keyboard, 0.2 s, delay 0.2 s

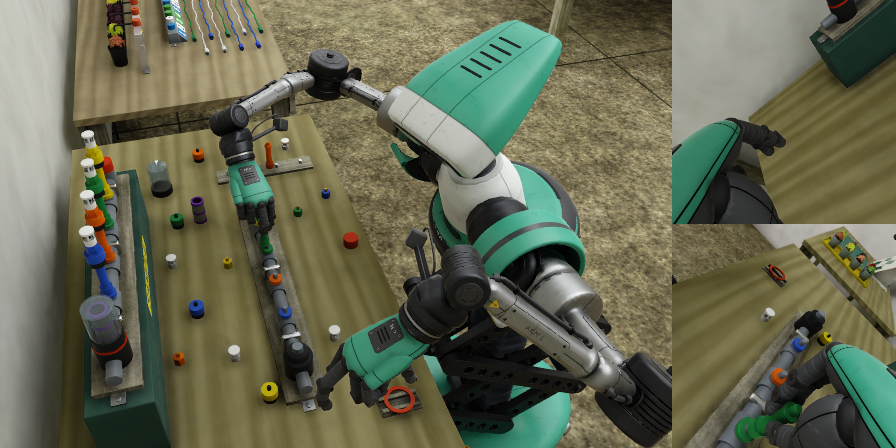R -154 882 987, 2 100 -6, 43 -6 -90, 4, tips 15 35 124, 24 52 125, 6 56 125, -10 43 56, -22 42 51. L 39 728 494, 0 100 0, 96 0 27, 96, tips 15 12 123, 24 -105 124, 6 -106 125, -10 -40 66, -21 -39 59. Base. Camera 1001, 0 67 75, 100 1 0

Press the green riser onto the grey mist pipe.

R> f1 x4 middle 0 2 1
